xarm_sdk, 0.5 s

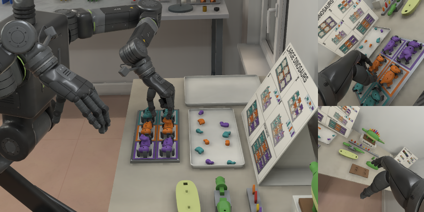R 356 -398 312, 0 0 -100, 100 0 0, 96, tips 15 -12 123, 21 106 124, 4 106 125, -13 107 122, -28 104 102. L 402 104 67, -3 -3 -100, -98 18 2, 20, tips 15 -23 124, 15 -71 126, 6 -44 74, -10 -41 66, -22 -39 60. Base. Camera 779 -1266 827, -24 86 -46, 97 25 -4
right.set_servo_cartesian([355.8, -398.2, 311.8, -179.9, -0.2, 90.0])
right.set_gripper_position(850)
right.move_thumb(15.0, -12.0, 123.1)
right.move_index(21.1, 105.6, 124.2)
right.move_middle(4.0, 106.3, 125.3)
right.move_ring(-12.5, 106.7, 121.6)
right.move_little(-28.1, 104.4, 102.2)
left.set_servo_cartesian([402.4, 103.9, 67.3, 178.7, -2.0, -100.3])
left.set_gripper_position(174)
left.move_thumb(15.4, -22.8, 124.3)
left.move_index(15.5, -71.1, 125.5)
left.move_middle(5.9, -43.9, 73.8)
left.move_ring(-9.5, -40.6, 65.9)
left.move_little(-21.7, -39.5, 59.7)
base.move(0.0, 0.0, 0.0)

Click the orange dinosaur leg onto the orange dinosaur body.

right.set_servo_cartesian([354.9, -398.3, 312.4, -179.9, -0.2, 90.0])
left.set_servo_cartesian([400.1, 104.0, 53.6, 178.5, -2.0, -100.3])
left.move_thumb(15.2, -22.9, 124.3)
left.move_index(15.3, -70.1, 125.5)
left.move_middle(5.8, -43.9, 74.0)
left.move_ring(-9.5, -40.6, 66.0)
left.move_little(-21.6, -39.5, 59.8)
base.move(0.0, -0.1, 0.0)
